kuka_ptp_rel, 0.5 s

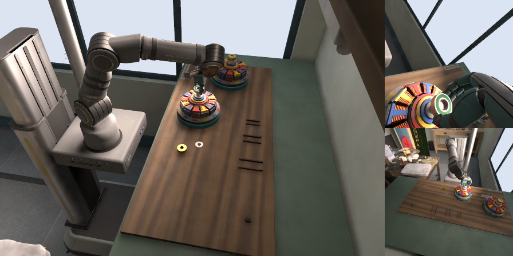R joints 25 19 39 87 26 85 -101, 414 149 143, -2 1 -100, -37 93 1, 33, tips 13 16 104, 20 62 105, 6 61 105. Torso joints 446. Base. Camera 545 -699 765, -13 71 -69, 98 18 0

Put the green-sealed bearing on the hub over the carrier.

PTP_REL {A1 0.07, A2 0.37, A3 -0.16, A4 1.66, A5 -0.14, A6 -1.65, A7 -1.05}
GRIP(17.3)
